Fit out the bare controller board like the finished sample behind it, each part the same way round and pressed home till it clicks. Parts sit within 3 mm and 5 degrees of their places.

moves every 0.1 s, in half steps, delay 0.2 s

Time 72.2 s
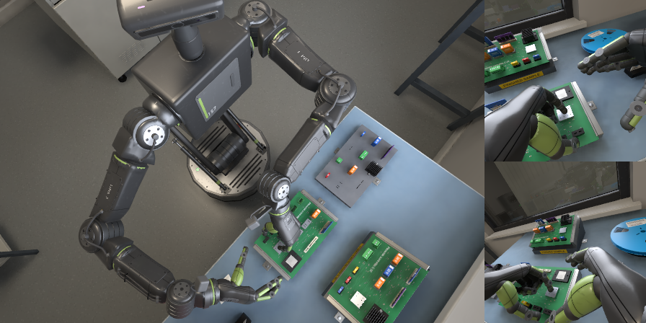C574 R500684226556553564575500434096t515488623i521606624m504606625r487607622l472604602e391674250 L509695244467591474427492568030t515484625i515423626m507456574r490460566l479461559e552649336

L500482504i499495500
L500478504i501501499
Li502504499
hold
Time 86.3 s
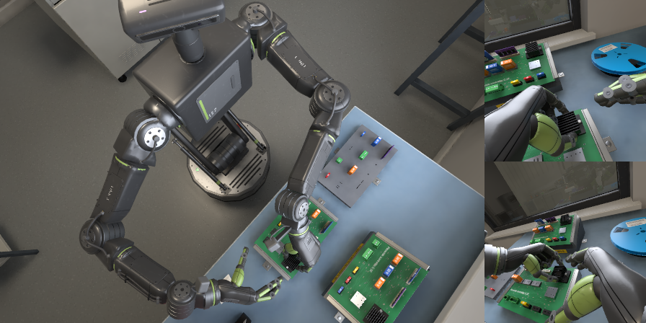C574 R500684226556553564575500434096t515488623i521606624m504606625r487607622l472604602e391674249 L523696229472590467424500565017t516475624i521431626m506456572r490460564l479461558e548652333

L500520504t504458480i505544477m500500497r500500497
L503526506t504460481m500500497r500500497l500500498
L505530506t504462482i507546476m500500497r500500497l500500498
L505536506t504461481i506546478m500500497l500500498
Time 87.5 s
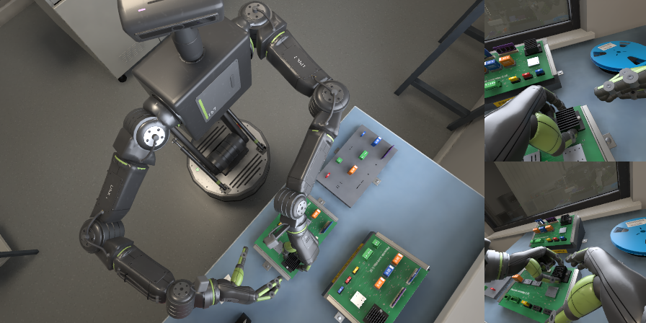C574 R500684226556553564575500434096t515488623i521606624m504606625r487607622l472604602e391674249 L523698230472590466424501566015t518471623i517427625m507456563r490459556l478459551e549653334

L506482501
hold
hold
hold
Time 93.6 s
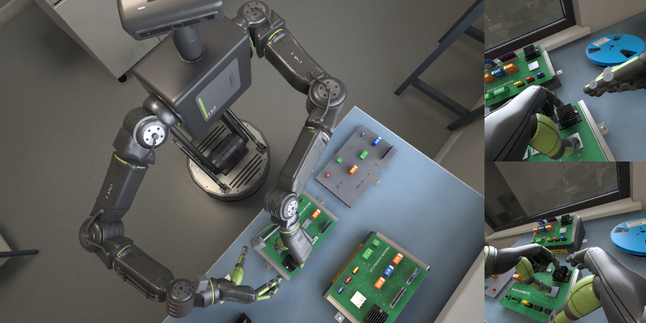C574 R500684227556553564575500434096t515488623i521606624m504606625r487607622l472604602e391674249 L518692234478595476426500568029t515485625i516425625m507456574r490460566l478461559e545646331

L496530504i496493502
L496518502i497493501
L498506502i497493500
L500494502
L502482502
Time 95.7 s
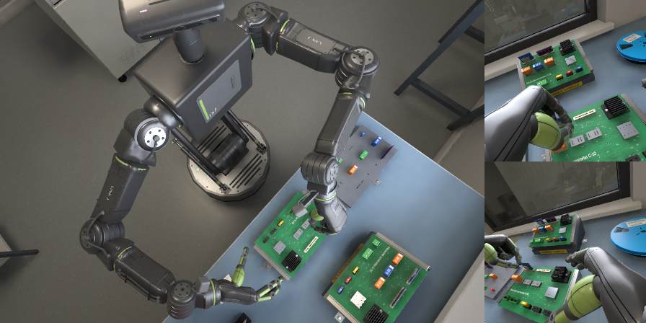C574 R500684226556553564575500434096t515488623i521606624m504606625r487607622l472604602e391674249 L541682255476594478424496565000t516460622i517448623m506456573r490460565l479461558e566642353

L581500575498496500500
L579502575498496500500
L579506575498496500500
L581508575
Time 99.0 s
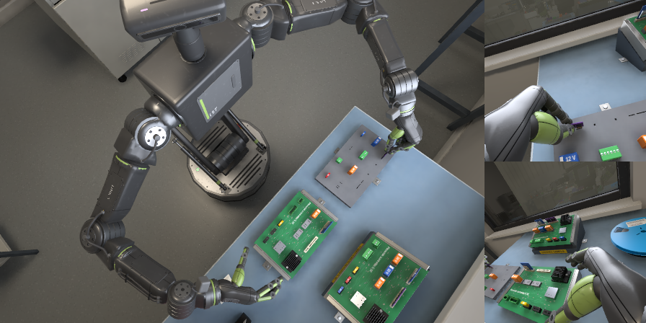C574 R500684226556553564575500434096t515488623i521606624m504606625r487607622l472604602e391674249 L606695312480592468418502557000t515461625i517450625m506456571r490460563l479461557e577654417

L440458437t502478492i501515494m500500497r500499497l500499498
L431462430t504477491i503516493m500500497l500500498
L429466428t504476491i503518493r500499498l500499498
L425468427t504476490i501519491m500499498r500499498l500499498
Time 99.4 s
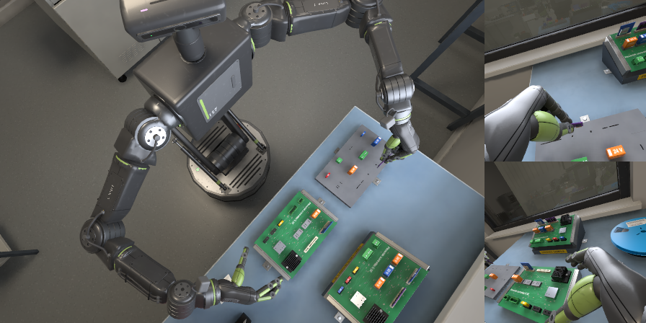C574 R500684226556553564575500434096t515488623i521606624m504606625r487607622l472604602e391674249 L596686300480592468418502557000t514459626i518449626m506456567r490460560l479460554e579650409

L425472427
L427476426t505475490i503519491m500499498r499499498l500499498
L427478426e488480413
L425480425e482478411
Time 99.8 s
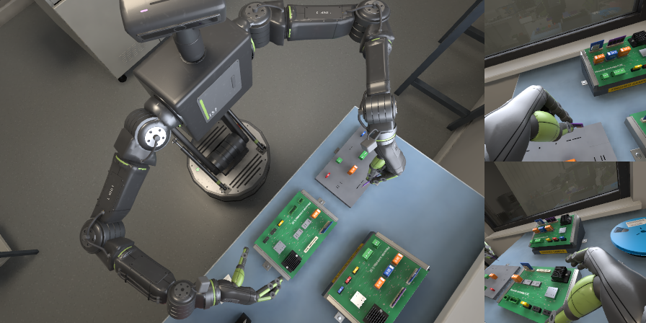C574 R500684226556553564575500434096t515488623i521606624m504606625r487607622l472604602e391674249 L578680282480592468418502557000t514458625i518448626m506455564r490458558l478459552e579646388

L427484424t506477491i504522491m500500499r500499499
L427488426
L425490427
L425496427
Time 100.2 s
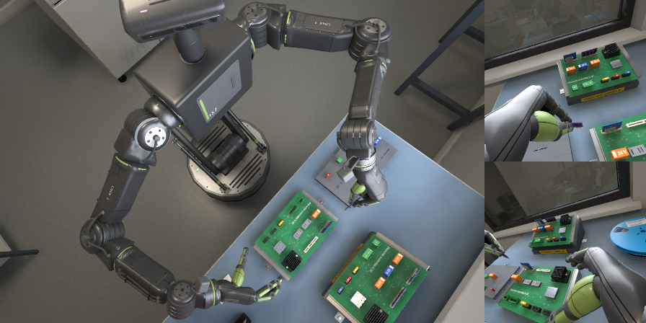C574 R500684226556553564575500434096t515488623i521606624m504606625r487607622l472604602e391674249 L563677267480592468418502557000t514458625i516447626m506455563r490458556l478458551e576643373

L427502424
L429512430
L436524438498500498500
L454536454t507476490i504520491
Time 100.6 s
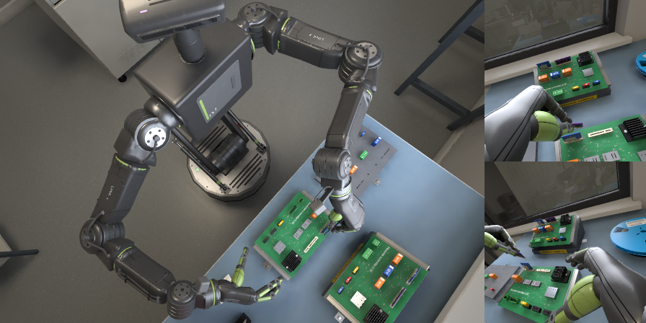C574 R500684226556553564575500434096t515488623i521606624m504606625r487607622l472604602e391674249 L547677250480593468418502557000t514459625i517448626m506455563r490457556l478458551e567641354

L474546474
L489544493
L498536502
L500520504
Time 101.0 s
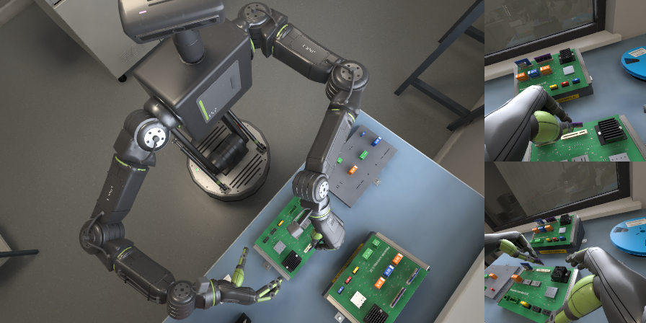C574 R500684226556553564575500434096t515488623i521606624m504606625r487607622l472604602e391674249 L538686241480593468418503557000t514458625i516448626m506455563r490457556l478458551e558645343

hold
L498498502
hold
hold
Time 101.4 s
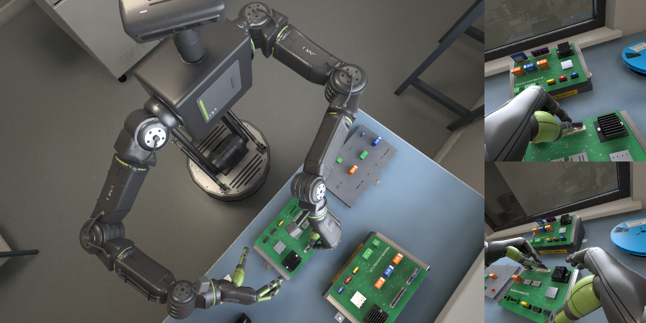C574 R500684226556553564575500434096t515488623i521606624m504606625r487607622l472604602e391674249 L538690241480592467418503557000t514458625i516447626m506455563r490457556l478458551e558648342

L500498502502496504500
L500498502503490506500
L500496502503486508500
L498496502505484508500
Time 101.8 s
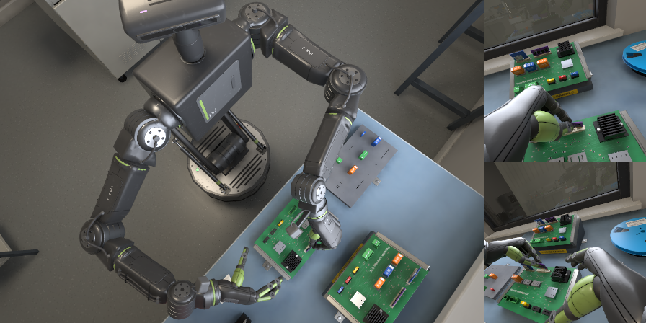C574 R500684226556553564575500434096t515488623i521606624m504606625r487607622l472604602e391674249 L538690241479592468416500555000t514458625i516447626m506455563r490457556l478458551e558647342

L498496502505486508500
L500498504503490506500
L500498504
hold
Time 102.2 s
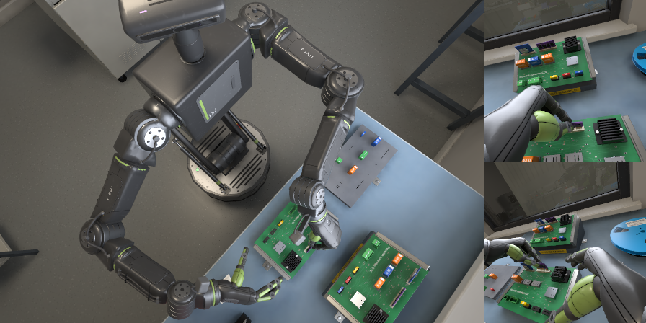C574 R500684226556553564575500434096t515488623i521606624m504606625r487607622l472604602e391674249 L538690240477592468412494546000t514458625i516447626m506455563r490457556l478458551e556647340

hold
L500498504500498500500t508476490
hold
L500502504500498498500
L500504502
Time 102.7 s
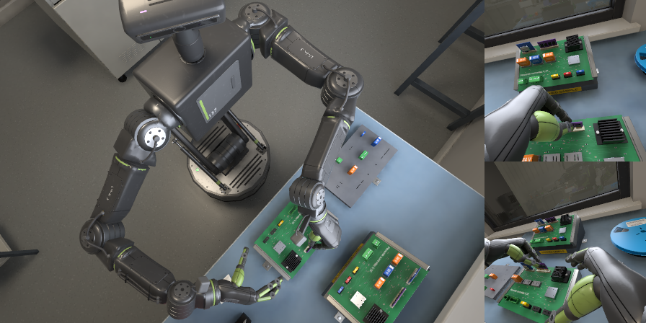C574 R500684226556553564575500434096t515488623i521606624m504606625r487607622l472604602e391674249 L538690241477592468411494545000t515458625i516447626m506455563r490457556l478458551e555647340

L498506502
L500506504
L500508504
L500510504
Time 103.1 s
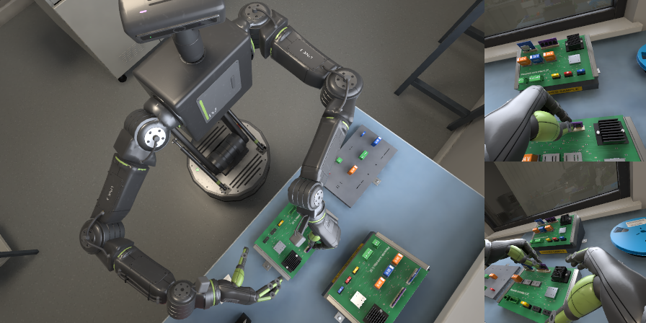C574 R500684226556553564575500434096t515488623i521606624m504606625r487607622l472604602e391674249 L538691241478592468410494544000t515458625i516447626m506455563r490457556l478458551e555647339

hold
hold
hold
L500512504
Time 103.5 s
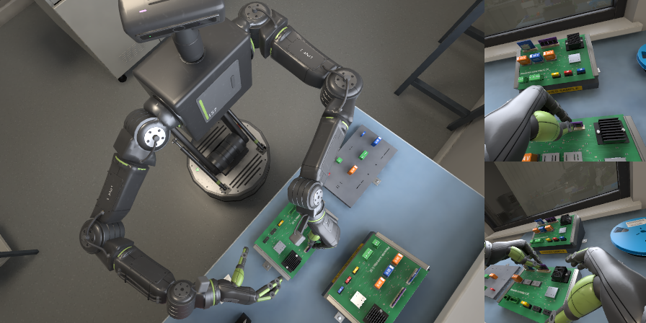C574 R500684226556553564575500434096t515488623i521606624m504606625r487607622l472604602e391674249 L538692241478592468410495544000t515458625i516447626m506455563r490457556l478458551e555648340

L498518504
L498520504
L498524504
L501526506
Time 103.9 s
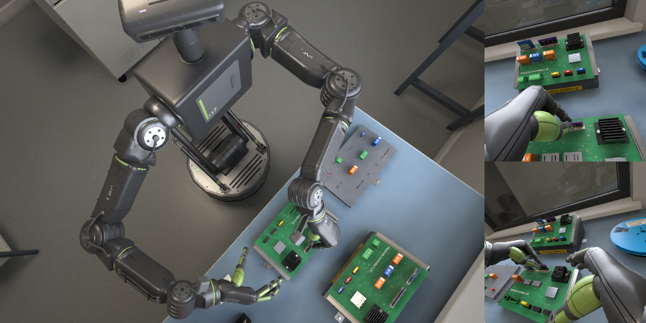C574 R500684226556553564575500434096t515488623i521606624m504606625r487607622l472604602e391674249 L538692241478592467410495544000t515458625i516447626m506455563r490457556l478458551e556648340

L501528506
Lt502477491i504523490
hold
L500516504
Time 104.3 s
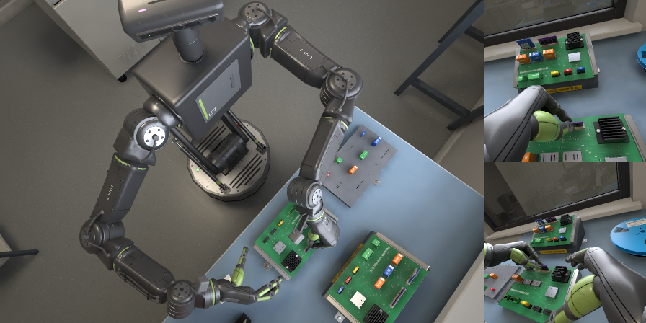C574 R500684226556553564575500434096t515488623i521606624m504606625r487607622l472604602e391674249 L538693241479592466410495544000t516458625i516448626m506455563r490457556l478458551e556649340

L500506502
L500500500
L500496502
hold
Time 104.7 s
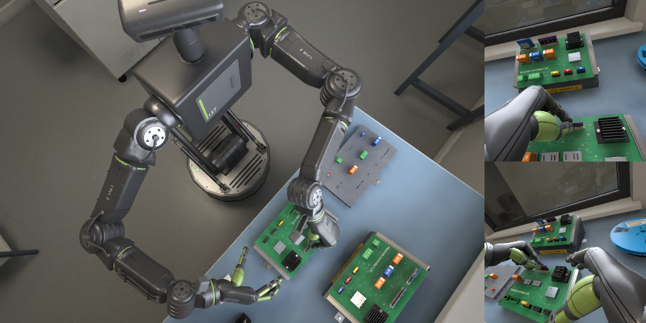C574 R500684226556553564575500434096t515488623i521606624m504606625r487607622l472604602e391674249 L538693241478592468410494544000t514458625i518448626m506455563r490457556l478458551e555648339

hold
Lt502488496i501511496
Lt500501500i500501500
Lt500502500i500498500
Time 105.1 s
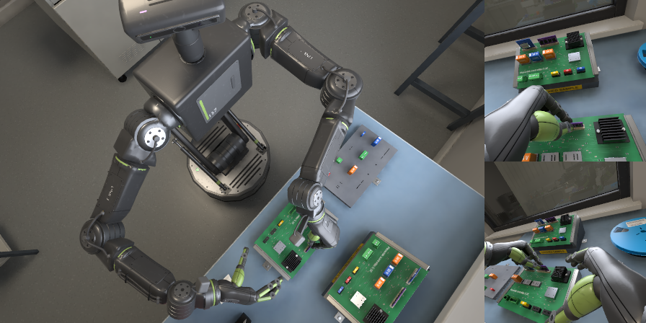C574 R500684226556553564575500434096t515488623i521606624m504606625r487607622l472604602e391674249 L538693241478592468410494544000t514458625i517448626m506455563r490457556l478458551e555648339

Lt500504500i500496500
Lt500509499i499490499m500501503r500501502l500501501
Lt501510498i498487498m500500506r500503503l501503503
Lt501507499m500500506r500502506l500501504
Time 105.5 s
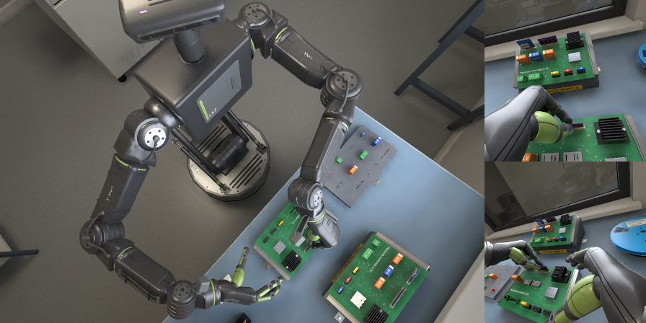C574 R500684226556553564575500434096t515488623i521606624m504606625r487607622l472604602e391674249 L538693241478592468410494544000t514463625i517445627m506455563r490458556l478458551e555648339

Lt501502500i499496500m500500504l500501503
L500496502m500500502r500500503l500499504
Lm500500502r500500502l501501504
Li500502500m500500502r500500502l501501504
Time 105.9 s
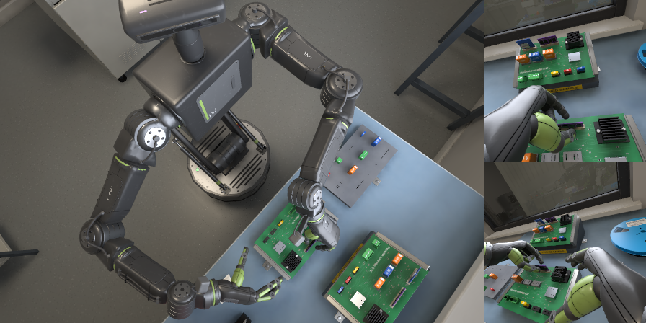C574 R500684226556553564575500434096t515488623i521606624m504606625r487607622l472604602e391674249 L538693241478592468410494544009t515470625i516436625m506456569r490460562l478460555e555648339

Lm500500502r500500502
L500490504m500500502r500500502
L500476504m500500502r500500502
L508464517m500500502
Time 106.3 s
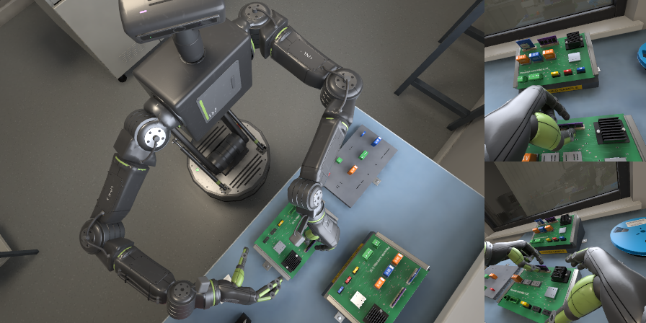C574 R500684226556553564575500434096t515488623i521606624m504606625r487607622l472604602e391674249 L538692241478592468410494544007t515469625i516437625m506456571r490460564l479461559e555648339

L522462538498502500500
L536468563498504500500m500500501
L548478582498506500500
L551488592498506500500
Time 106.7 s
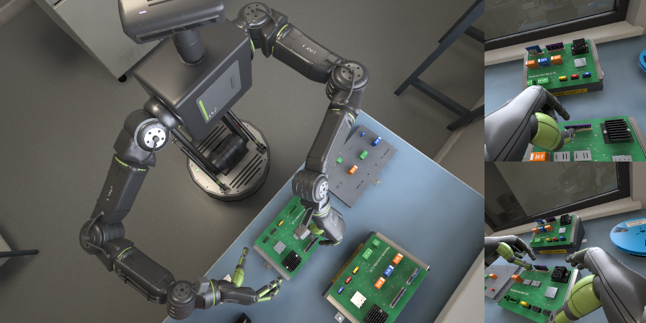C574 R500684226556553564575500434096t515488623i521606624m504606625r487607622l472604602e391674249 L542685248478592467411495545007t515469625i516438625m506456573r490460566l479461559e562644347

L553494596498506500500
L553498596498506500500
L553502596498506500500
L553504596498506500500
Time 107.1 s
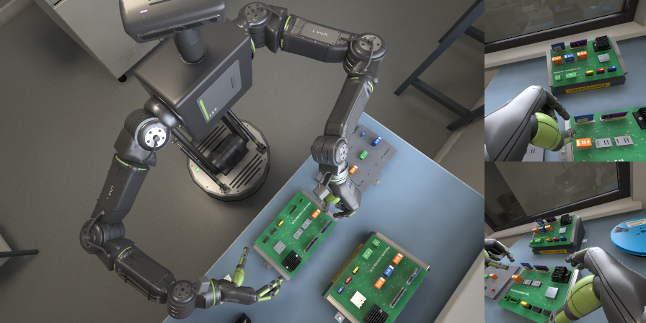C574 R500684226556553564575500434096t515488623i521606624m504606625r487607622l472604602e391674249 L554683268477591466413496549007t515469625i516438625m506456574r490460566l479461559e574644368

L555506595498504500500
L555506595498504498500
L555508595498506498500
L553512596498506500500
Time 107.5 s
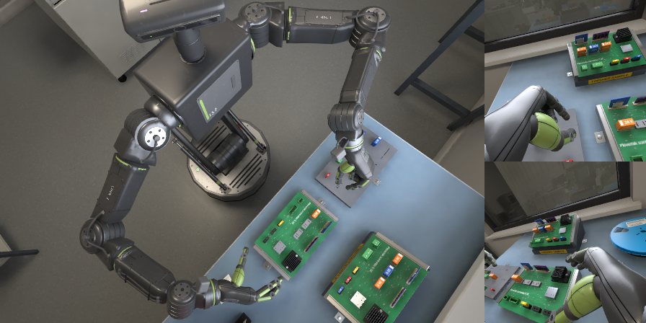C574 R500684226556553564575500434096t515488623i521606624m504606625r487607622l472604602e391674249 L565685286477591465414498552007t515469625i516438625m506456574r490460566l479461559e579646386

L553514596498506500500
L555516595498506500500
L555520593498506500500
L550522590498504498500
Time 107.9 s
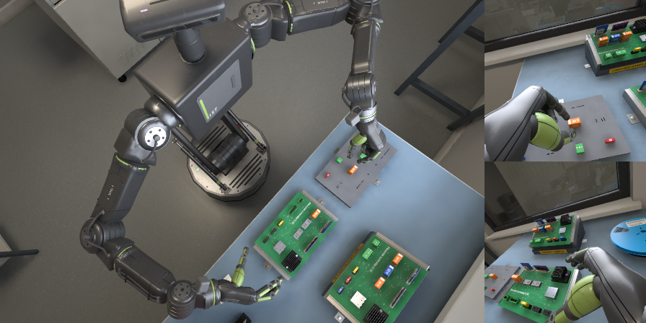C574 R500684226556553564575500434096t515488623i521606624m504606625r487607622l472604602e391674249 L578688309475590465417499556007t515469625i516438625m506456574r490460566l479461559e577650417

L546526584498504498500
L538530569498504500500
L529536550498502500500
L517538529
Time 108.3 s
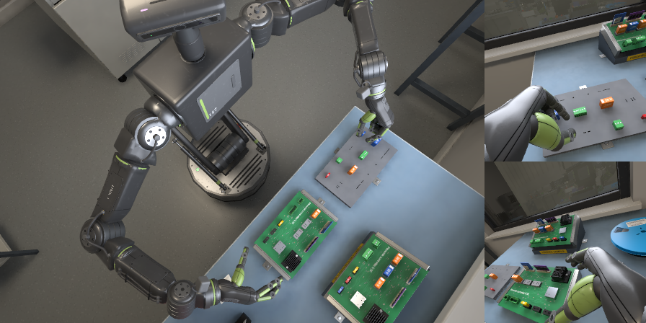C574 R500684226556553564575500434096t515488623i521606624m504606625r487607622l472604602e391674249 L588694327475590464419501559007t515469625i516438625m506456574r490460566l479461559e570652435

L505532512
L500520504
hold
hold
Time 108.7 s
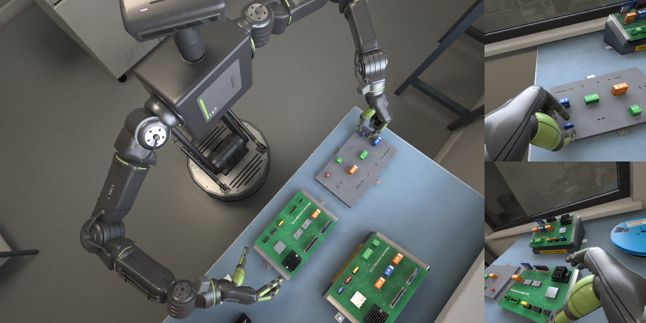C574 R500684226556553564575500434096t515488623i521606624m504606625r487607622l472604602e391674249 L590701330475590464419501559007t515469625i516438625m506456574r490460566l479461559e569653438

L498498500
hold
Lt500493499i500505500
L500498498
L500498496t500494500i500505500
Lt500496500i501505500
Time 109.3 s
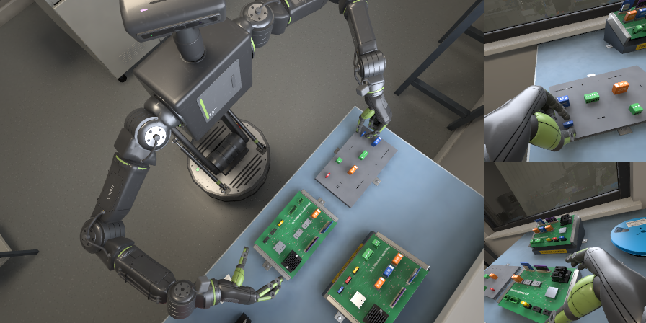C574 R500684226556553564575500434096t515488623i521606624m504606625r487607622l472604602e391674249 L590701330475590464419501559006t515468625i516438626m506456574r490460566l479461559e569653438

Lt500497500i501505500
Lt500495500i501506500
Lt500497499i500504499
Lt501492497i501508497m500501498r500500498l500499498
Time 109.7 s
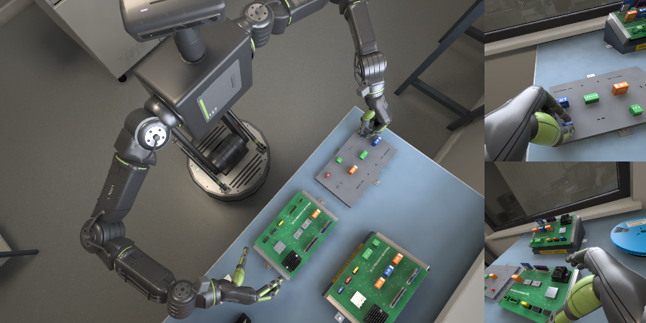C574 R500684226556553564575500434096t515488623i521606624m504606625r487607622l472604602e391674249 L590701330475590464419501559000t515462625i516444626m506456574r490460566l479461559e569653437

L498490500t502490496i502510495m500500497r500500497l501500497
L496476498t502488495i501507496
L483466488t502488496m500500497r500500497l501500497
L465464469t501490497m500500497r500500497
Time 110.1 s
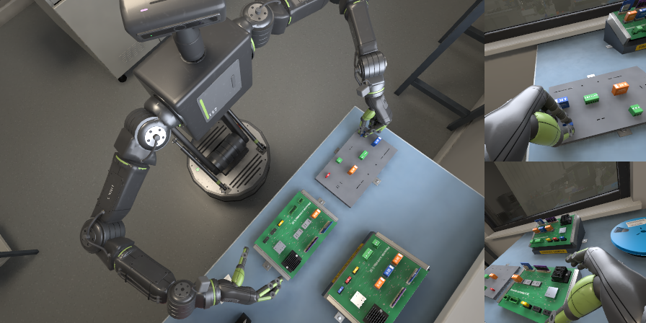C574 R500684226556553564575500434096t515488623i521606624m504606625r487607622l472604602e391674249 L590701329475590464419501559000t515462625i516447626m506456572r490460564l479461558e569653437

L449468448t501492498i502509497m500500497l500500498e524490456
L436472436m500500497r500500497l500500498
L427476428500502500500
L423480425m500500497r500499497l500499498
